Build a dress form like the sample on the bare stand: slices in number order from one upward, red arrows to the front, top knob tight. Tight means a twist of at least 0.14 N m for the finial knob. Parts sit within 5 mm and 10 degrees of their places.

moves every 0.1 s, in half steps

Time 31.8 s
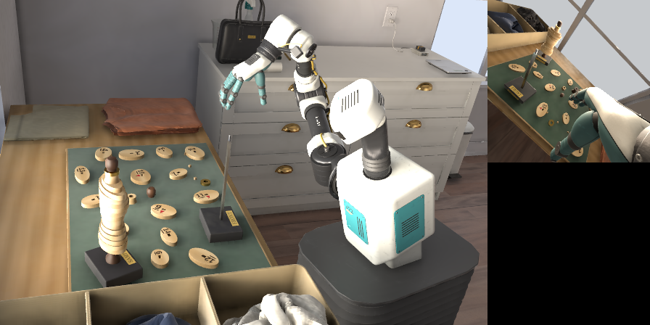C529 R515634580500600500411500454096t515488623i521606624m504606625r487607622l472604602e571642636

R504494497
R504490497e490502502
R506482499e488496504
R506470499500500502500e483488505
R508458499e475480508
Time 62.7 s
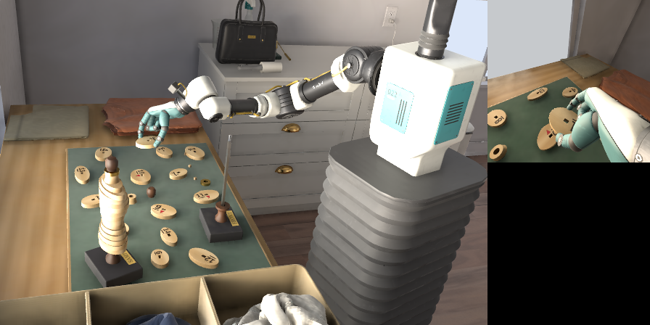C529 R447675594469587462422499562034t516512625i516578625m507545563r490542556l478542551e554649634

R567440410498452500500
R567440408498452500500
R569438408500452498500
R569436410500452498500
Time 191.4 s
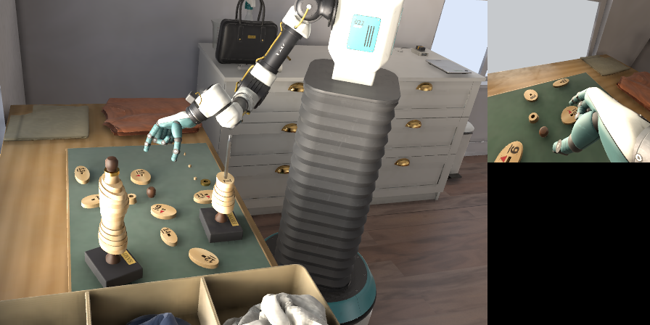C529 R455677578475586456413500550056t515498625i515595626m506544574r490540566l478539560e526652657

R434528551503536500500
R453520539502522501500
R475508523500510500500
R492502509500504500500
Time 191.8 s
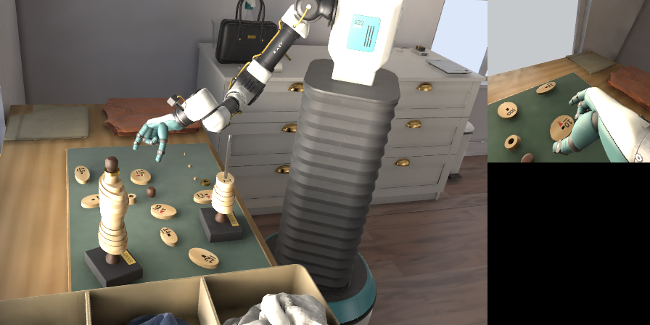C529 R447681585469586460421500562056t515498625i515595626m506544574r490540566l478539560e522650658

hold
hold
R503496500
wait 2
B499498503
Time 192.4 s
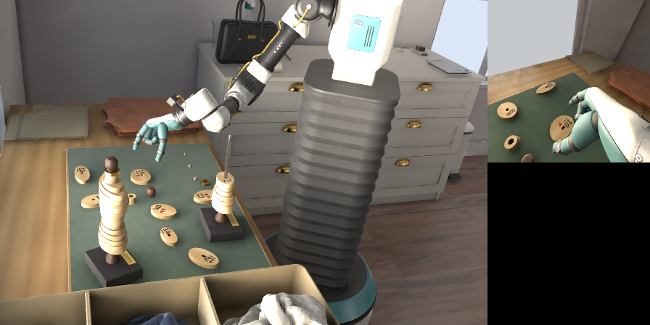C529 R447681585469587461421500562056t515498625i515595626m506544574r490540566l478539560e522650658

B497493508
B494488514
B491483519
B489478524
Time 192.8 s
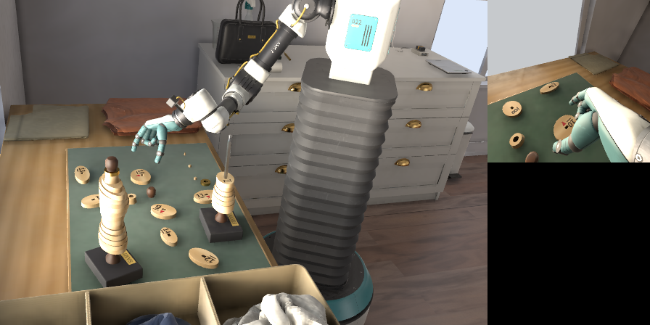C529 R446681582470587460419500559056t515498625i515595626m506544574r490540566l478539560e518650658

B487473529
B485469534
B483466538
B482463541
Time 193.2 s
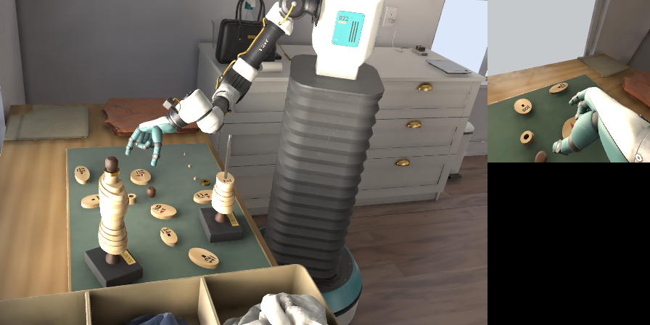C529 R443681575474587457414500551056t515498625i515595626m506544574r490540566l478539560e508650658

B482461544
B481459546
B480458547
B480457547
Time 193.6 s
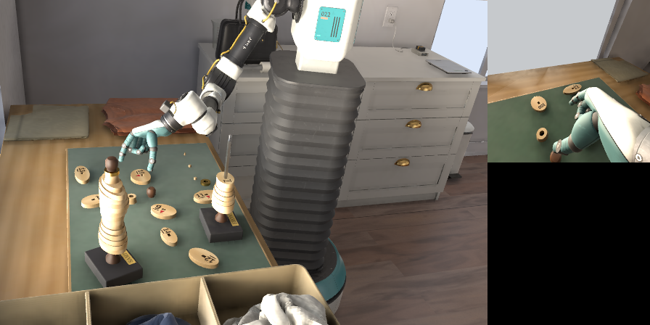C529 R441681566480587454408500540056t515498625i515595626m506544574r490540566l478539560e495650656

B480458547
B481459545
B481461543
B482463542
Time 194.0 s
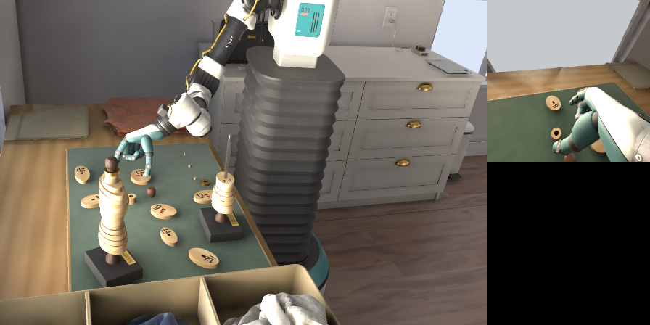C529 R440681556486586452404500527056t515498625i515595626m506544574r490540566l478539560e481650652

B483466539
B486469534
B487473530
B489478525
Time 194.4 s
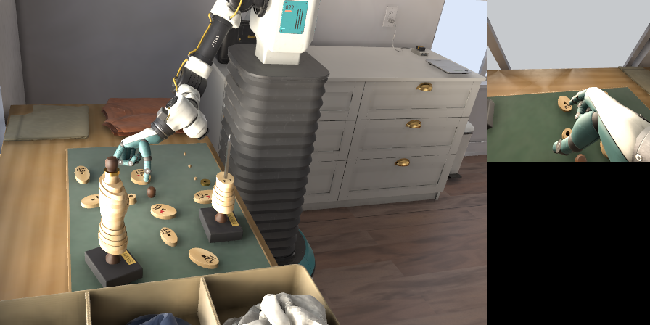C529 R440681549491586451401500517056t515498625i515595626m506544574r490540566l478539560e472650648

B491482521
B494487515
B496492509
hold
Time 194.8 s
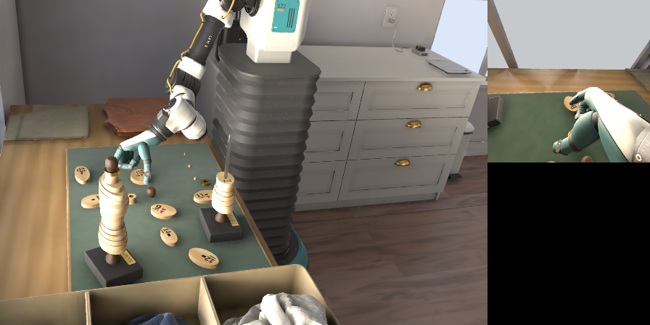C529 R440681545494587450401500513056t515498625i515595626m506544574r490540566l478539560e468650646

hold
hold
R468508506500512500500
R433520514500524500500
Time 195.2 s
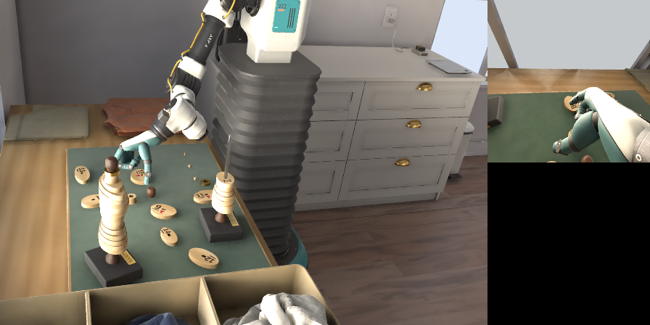C529 R441681545494586450401500513056t515498625i515595626m506544574r490540566l478539560e467649646

R405530518500540500500
R401534520500548500500
R423536515500540500500
R451534512501526502500
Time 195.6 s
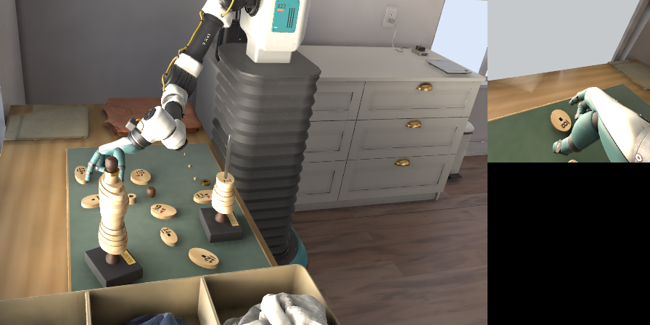C529 R420689549480587454409500541056t515498625i515595626m506544574r490540566l478539560e464646641

R479522507
hold
R501496502500500500500
hold
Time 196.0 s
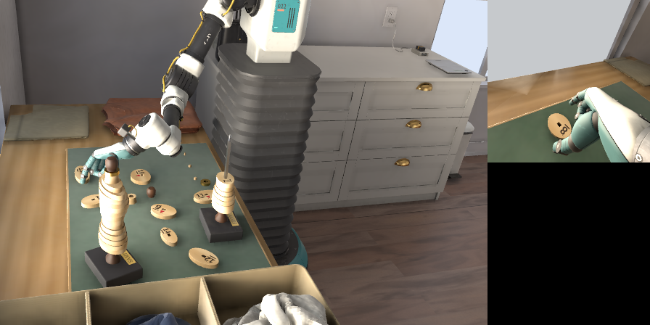C529 R417692550477587455411500545056t515498625i515595626m506544574r490540566l478539560e465645639

hold
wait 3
R502496499
hold
hold
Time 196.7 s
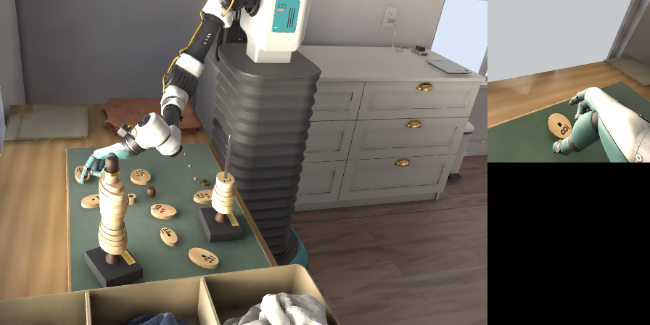C529 R417692549477587456411500545056t515498625i515595626m506544574r490540566l478539560e466645639

hold
R498506494t500504500i500496500
R494518487
R493528484500498500500
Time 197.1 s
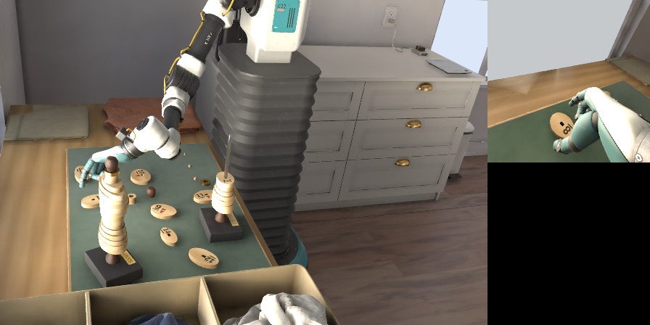C529 R416695548477587456411500545051t515502625i515591626m506544574r490540566l478539560e467645637

R494530487t500503500i500497500
R498526494t500503500i500497500
R502520499t500503500i500496500
R503512501t500503500i500497500
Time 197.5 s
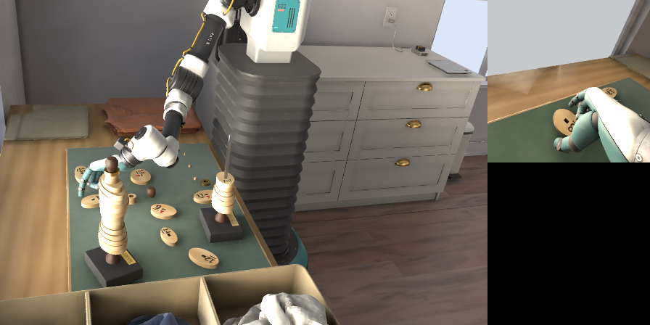C529 R416700546478587456411500545046t515505625i515588626m506544574r490540566l478539560e470644633

R501504502t500503500i500496500
R501500502t500503500i500496500
Rt500503500i500496500
Rt500503500i500496500
Ri500496500
Rt500503500
Rt500503500i500496500
Rt500504500i500496500
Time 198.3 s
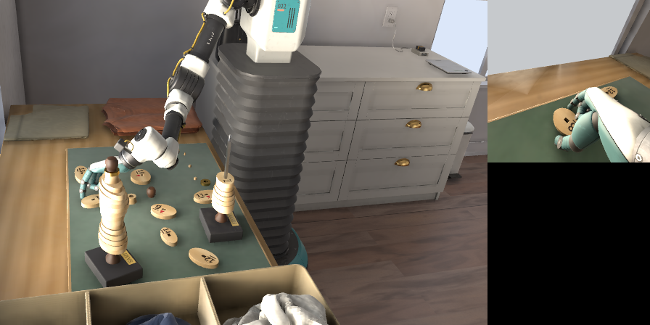C529 R416701546478587456411500545040t516508625i515582626m506544574r490540566l478539560e471644633

Ri500496500
Rt499504500i500495500
Rt499504500
Ri500495500
Rt500504500i500494500
hold
Rt500504500i500493500
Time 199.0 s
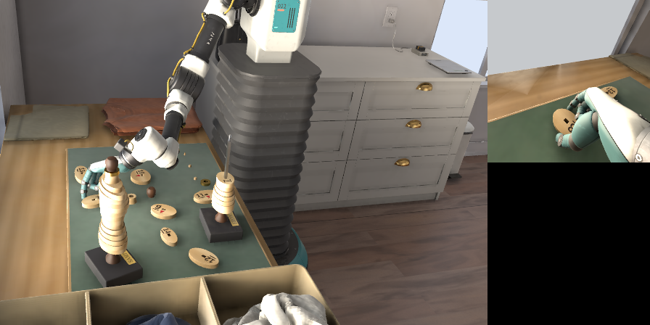C529 R416701546478587456411500545032t516513625i515577626m506544574r490540566l478539560e471644633

Rt499500500i500496500
Rt500509499i501489498m500500499r500500499l501501499
Rt501519497i502480495m500500497r500500497l501500497
Rt502528494i503473492
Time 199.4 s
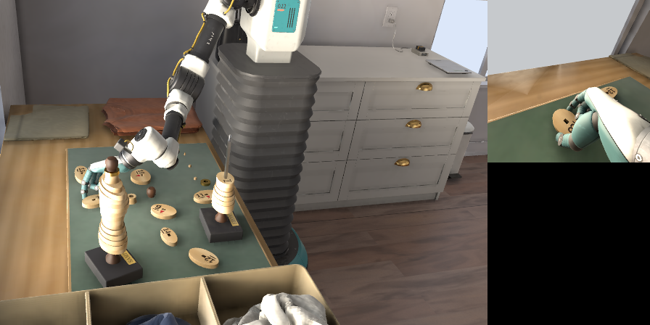C529 R416701546477587456411500545031t516513625i515574626m506544573r490540566l479539559e471644633

Ri503475493m500500497r500500497l501500497
Rt501528494i503474493m500500497r500500497l501500497
Ri503474492m500500497
Rm500500497r500500497l500500498
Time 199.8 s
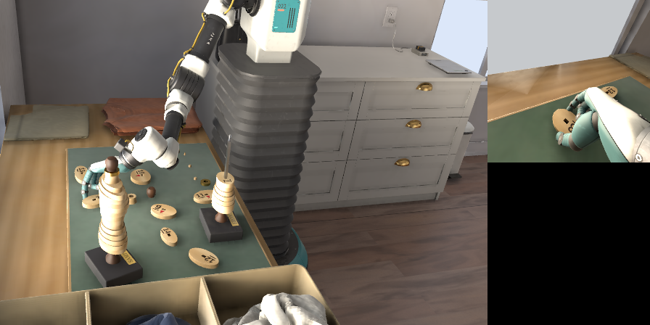C529 R416701546478587455410500545029t516515625i515573625m506544568r490540561l479539555e471644633

Rm500500497r500500497l500500498
hold
Rm500500497r500501497l500501498
hold
R501494502
R503480503500498500500m500501498r499501499l500501499
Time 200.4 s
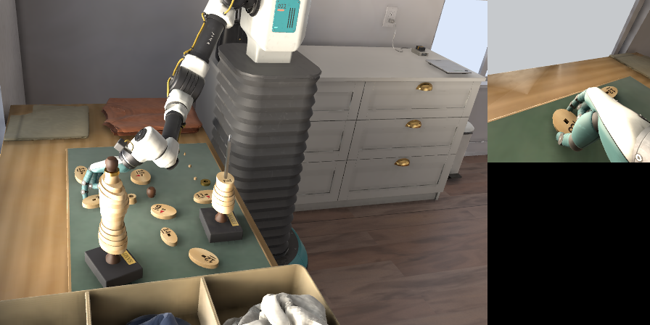C529 R416701546478587455410500545029t515515625i515573625m506544564r490541557l479540552e471644633

R507462502500496500500
R523438499498490501500
R542420495498482501500t503528494r500502499l500501499
R571412492500474500500
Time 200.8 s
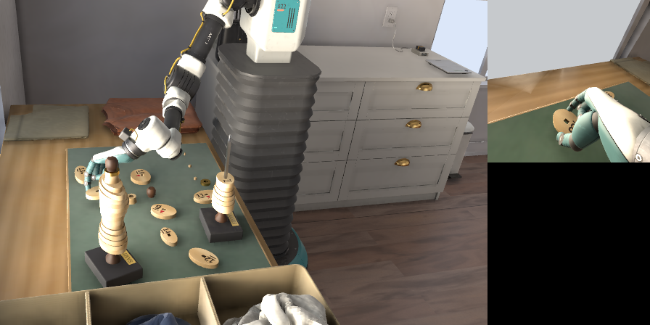C529 R418693546480587454409500541029t515515624i515573625m506545563r490541557l478541551e467645638

R589412490500470500500
R603416487500466500500
R605420487500466500500
R603418487500464500500
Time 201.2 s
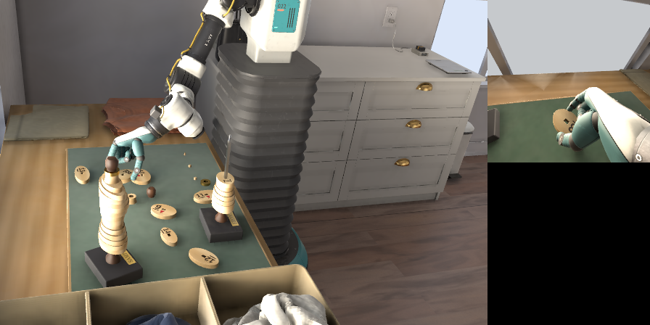C529 R439675542491587451402500518029t515515625i515573625m506545563r490543556l478542550e468648641

R600416490500462500500
R598412491500458500500
R596410492500458500500
R597408494499456498500
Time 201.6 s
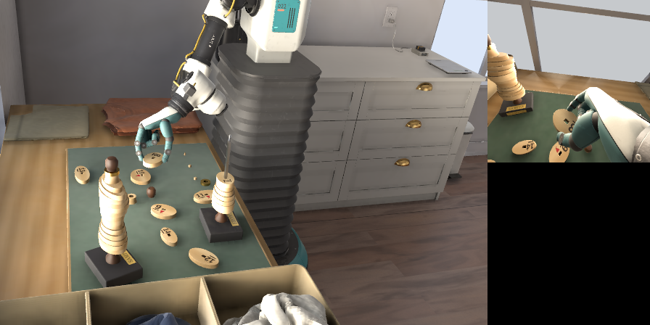C529 R456661540502587450400500494029t515515625i515573625m506545563r490543556l478542550e474649639

R597408496499454498500
R599412495500452500500
R601412494500450500500
R599416495500450500500
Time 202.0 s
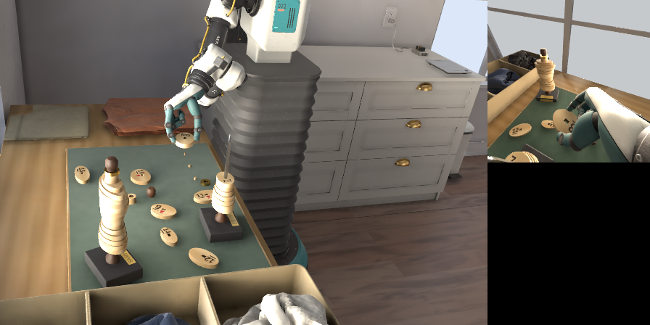C529 R478642537520587454408500460029t515515625i515573625m506545563r490543556l478542550e482649634

R595420494499454498500
R581436497499464498500
R563454498500476500500
R534476501
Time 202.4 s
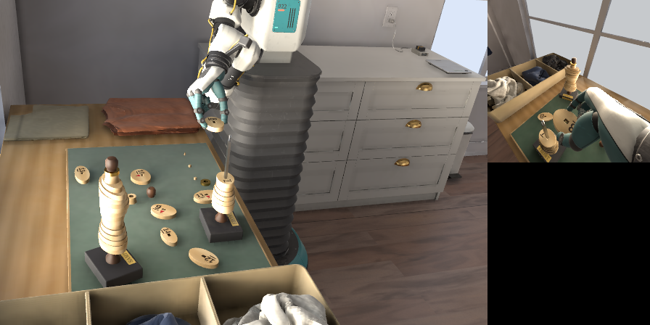C529 R493630536530587460420500440029t515515625i515573625m506545563r490543556l478542550e493646627

hold
R503496503499500498500
hold
R501496502
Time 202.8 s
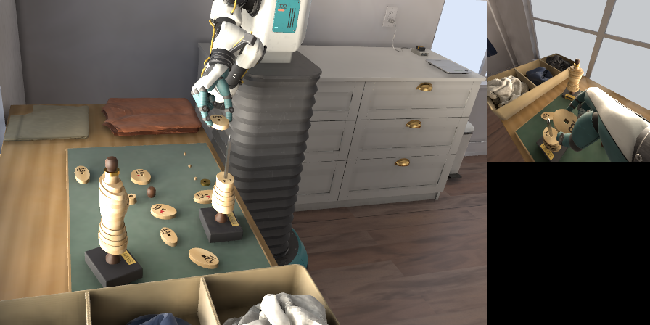C529 R496629536532587461422500437029t515515625i515573625m506545563r490543556l478542550e495645626

Rt504528494i503474493
hold
hold
hold
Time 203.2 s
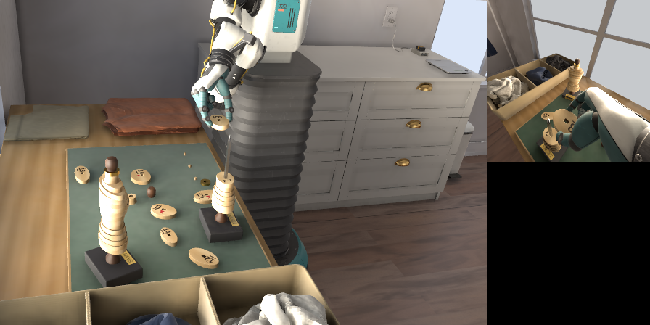C529 R496629536532586461422500437029t516515625i515573625m506545563r490543556l478542550e494645626

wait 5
R501496504
hold
hold
R516496491t501527494
R530496477501502502500
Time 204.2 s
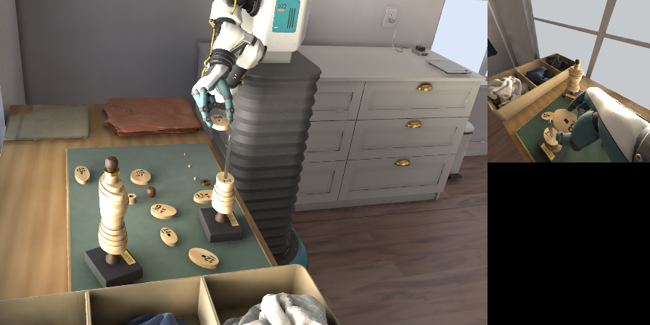C529 R497629535532587461422501437029t516515625i515574625m506545563r490543556l478542550e495645625

R541498465
R539498466498502501500
R526500477
R513500489
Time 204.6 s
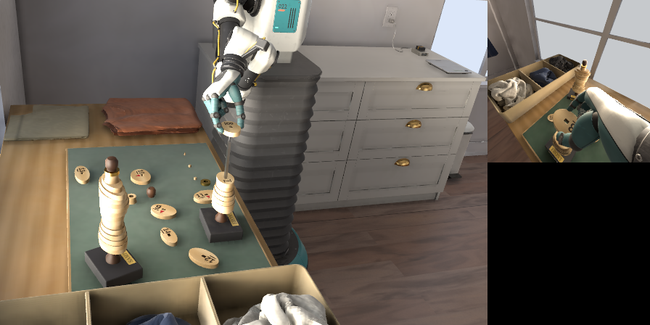C529 R503629528531587461421500438029t516515624i515574625m506545563r490543556l478542550e505642622

R504500499500500500500
R501500502
hold
hold
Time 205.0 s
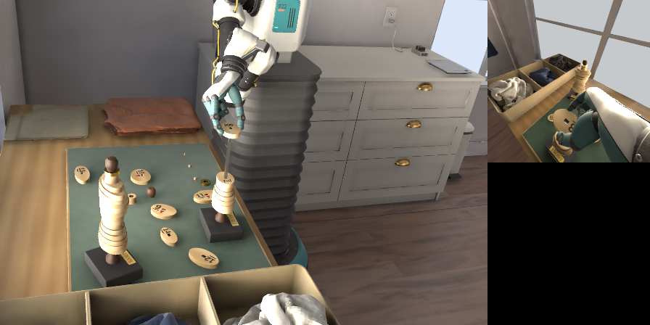C529 R503630528531587461421500438029t516515624i515574625m506545563r490543556l478542550e505642622

R503496503
hold
hold
R501498504
R501500502
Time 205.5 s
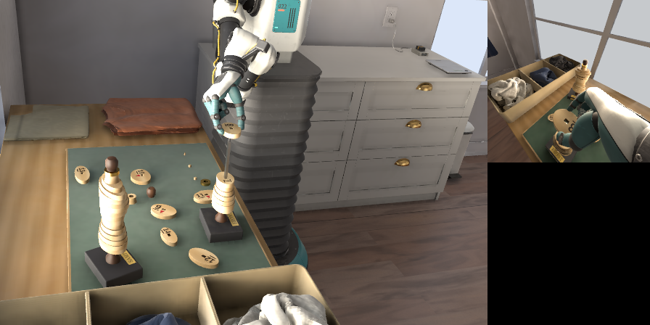C529 R504630528531587461421500438029t516515624i515574625m506545563r490543556l478542550e505642622

R501502502
R501502502
R501502504
R503502503
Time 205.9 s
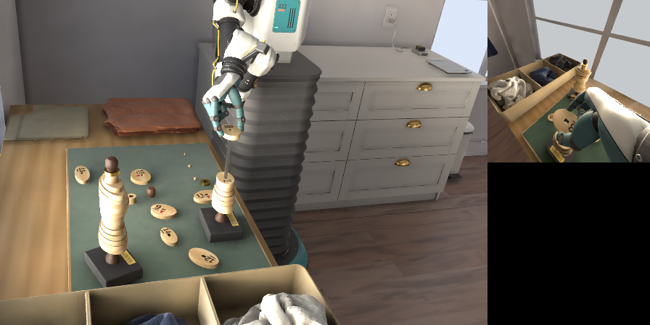C529 R504631528531587461421500438029t516515624i515574625m506545563r490543556l478542550e505643623

R503502503
R503504501
R501506502
R501506502
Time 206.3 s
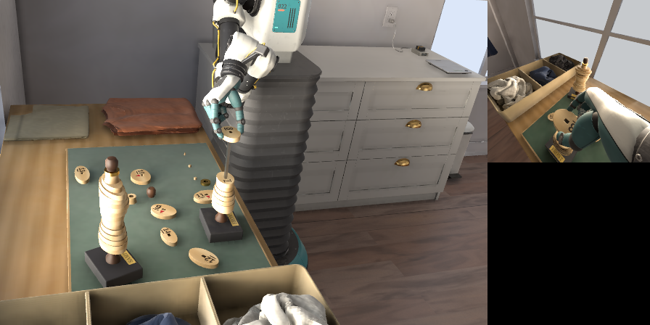C529 R504633528531587461421500438029t515515624i515574626m506545563r490543556l478542550e505643623

R501504504
hold
hold
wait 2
Rt501527494i504473492
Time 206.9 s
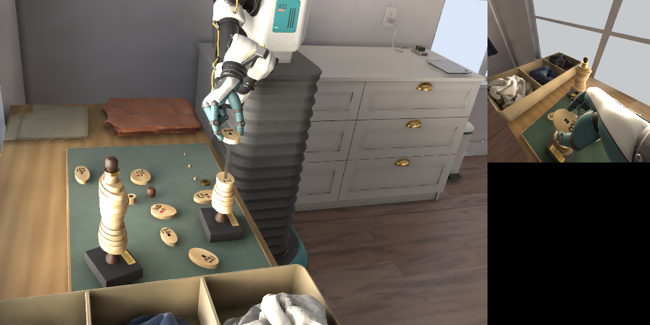C529 R504634528531587461421500438029t515515624i515574626m506545563r490543556l478542550e504644624

hold
hold
R501500502
R501502502500498500500
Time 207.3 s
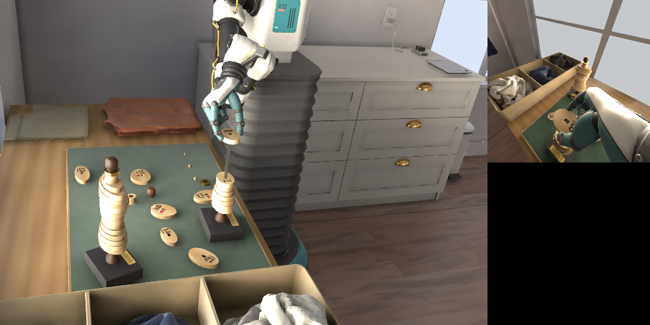C529 R504634528531587461421500438029t514515624i515574626m506545563r490543556l478542550e504644624

R501508502
R501510502
R503524501
R503536503
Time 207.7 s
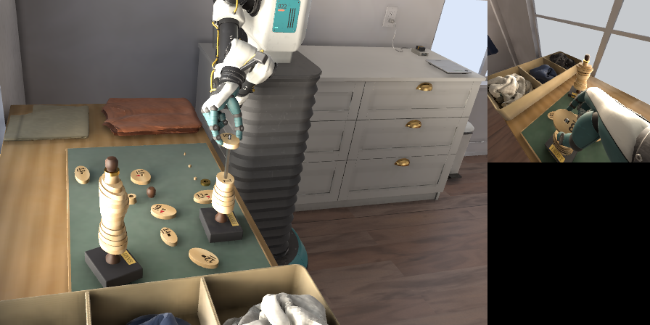C529 R504638528531587461422500437029t514515624i515574626m506545563r490543556l478542550e504645625

R503560503
R501578504
R501588504
R501582504
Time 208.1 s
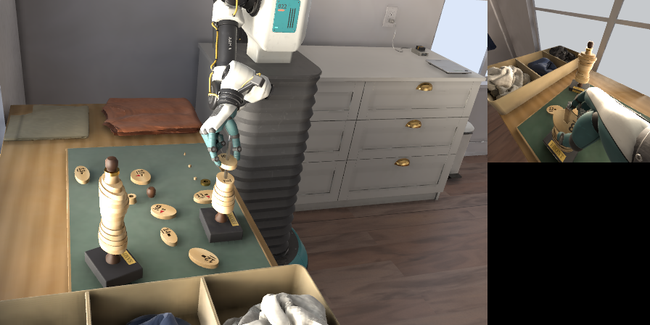C529 R504651528531587461422500437029t514515624i515574626m506545563r490543556l478542550e502650632

R501562502
R501540502t504527494
R501518504
R503506503
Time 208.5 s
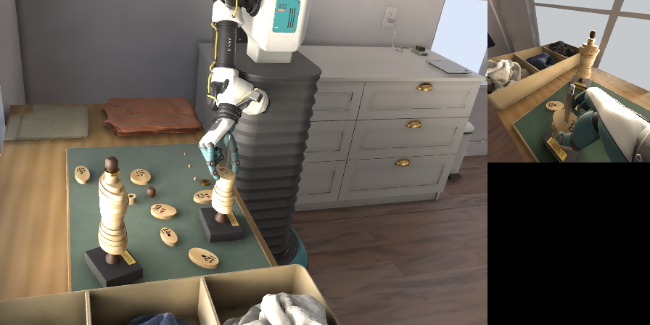C529 R504661528531587461422500437029t515515624i515574626m506545563r490543556l478542550e501652636

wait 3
Rt501514498i501486497
Rt501500500i500499500
Rt500498500i500502500
R501496502t500496500i500504500
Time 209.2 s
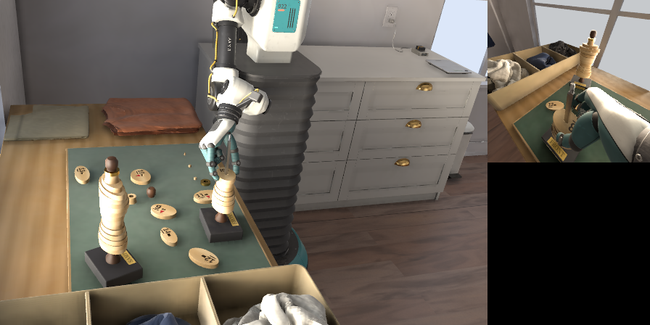C529 R504662528531587461422500437032t515513624i515576626m506545563r490543556l478542550e502652636

Rt500491500i500511500m500499503r500499502l500499501
R497494505t500480499i501523499m500499506r500497503l501498505
R483480525504496505500t500485500i500518500r500499505l500499504
R464474543510490511500t500491500m500500506r500499503l501498504
